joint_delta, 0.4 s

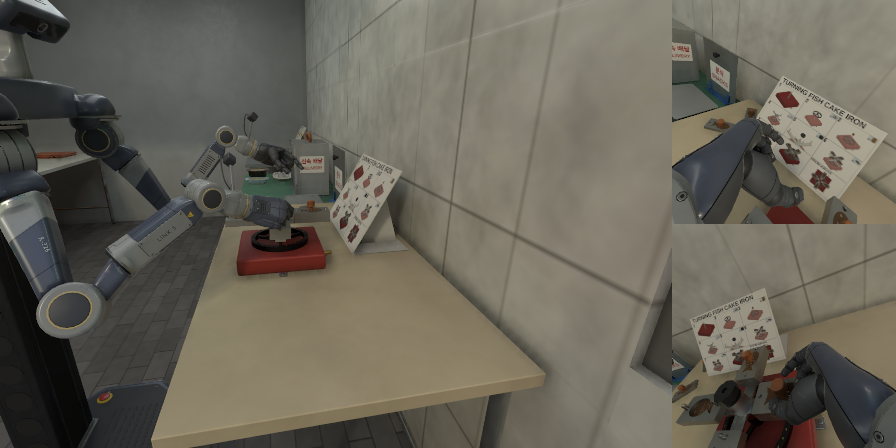R joints 33 36 -55 101 34 -53 68, 575 -15 169, 21 82 -53, 97 -24 0, 23, tips 16 21 125, 15 73 126, 7 44 68, -10 41 61, -22 40 55. L joints 10 39 -2 102 3 -78 66, 636 245 250, 66 -49 -58, -60 -80 0, 48, tips 14 -4 124, 15 -90 126, 6 -44 74, -10 -40 66, -21 -39 59. Torso joints 539. Base. Camera 560 -901 443, 18 93 -33, 98 -19 0

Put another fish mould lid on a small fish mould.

R505520504517488476531500t499500500i500500500m499499506r500500502l501499504 L509486507494481519508483t500488500i500511500m500500500r500500500l500500500 B500500500
